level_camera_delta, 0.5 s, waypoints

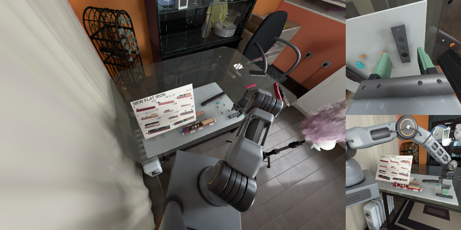R 496 767 503, 0 100 -1, 38 0 -92, 60. Base. Head 12 58. Camera 828, 0 85 53, 100 0 0

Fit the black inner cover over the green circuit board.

R500521500500500500494 B500500500
